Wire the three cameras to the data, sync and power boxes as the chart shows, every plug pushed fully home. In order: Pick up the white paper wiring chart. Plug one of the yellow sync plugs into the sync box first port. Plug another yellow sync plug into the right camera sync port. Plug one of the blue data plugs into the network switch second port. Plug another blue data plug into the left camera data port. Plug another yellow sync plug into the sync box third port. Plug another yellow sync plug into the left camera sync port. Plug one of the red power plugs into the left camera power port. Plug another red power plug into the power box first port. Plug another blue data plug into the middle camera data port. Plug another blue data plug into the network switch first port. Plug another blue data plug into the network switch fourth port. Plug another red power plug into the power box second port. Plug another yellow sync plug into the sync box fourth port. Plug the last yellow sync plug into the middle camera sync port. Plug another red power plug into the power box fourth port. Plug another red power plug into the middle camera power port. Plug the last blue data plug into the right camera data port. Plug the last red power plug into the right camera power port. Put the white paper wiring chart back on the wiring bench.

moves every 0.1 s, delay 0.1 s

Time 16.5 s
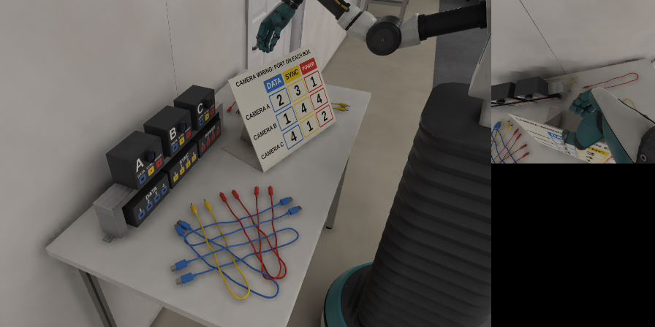C538 R522605540484566427437550560036t515522624i521572625m504574625r488574622l473576609e609589511

R513526486t500498500i500501500m500499500
R511524487
R509520489t500497500
R507514492
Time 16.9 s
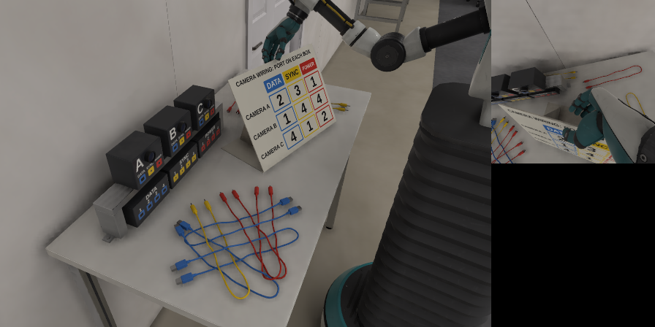C538 R526614536484566427437550560037t515521624i521573625m504573625r488574622l473576609e613598507

R505507494
hold
hold
hold
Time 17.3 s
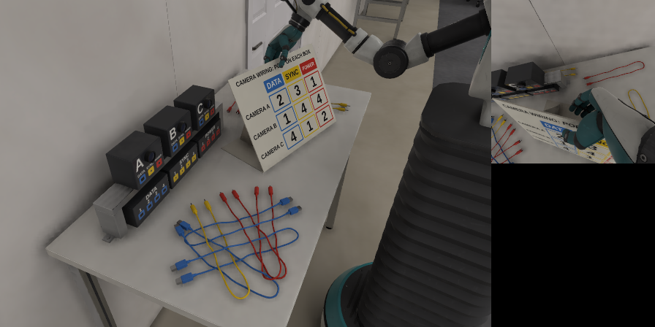C538 R527617535484566427437550559038t515521624i521573625m504573625r488574622l473576609e614600506

hold
hold
R501499497
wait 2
Rt500504500i500495500m500495500r500495500l500495500
hold
Rt500504500i500495500m500495500r500495500l500495500
Rt500504500i500495500m500495500r500495500l500495500
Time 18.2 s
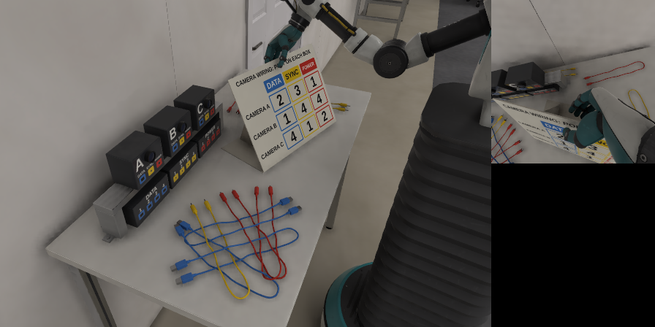C538 R527617535484566427437550559029t515524624i521568625m504568625r488569622l472571609e614600506

Ri500495500m500495500r500495500l500495500
Rt500504500i500495500m500495500r500495500l500495500
Rt500504500i500495500m500495500r500495500l500495500
Rt500504500i500495500m500495500r500495500l500495500
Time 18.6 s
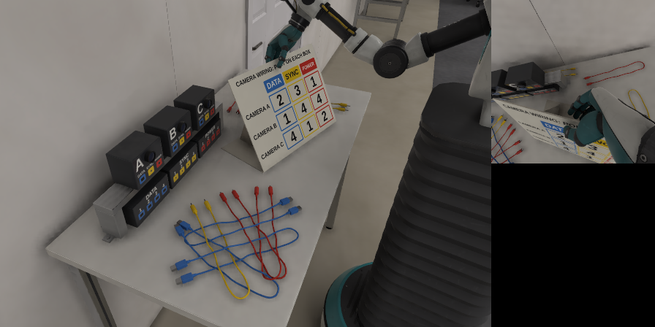C538 R527617535484566427437550559017t515529624i521561626m504561625r488562622l472564609e614600506

Rt500504500i500494500m500495500r500494500l500495500
Rt500504500i500494500m500495500r500494500l500495500
Rt500499500i500494500m500495500r500494500l500495500
R501500498i500494500m500495500r500494500l500495500
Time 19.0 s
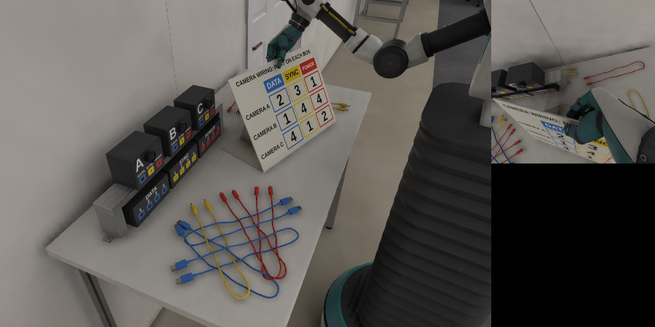C538 R527617535484566427437550559010t515530625i521554626m504555625r488555622l472558609e614600506

Ri500495500m500495500r500495500l500495500
Rt500507498i500497498m500500499r500495500l500494500
Rt501521494i499492496m500498498
Rt503534486i499487492m500495496
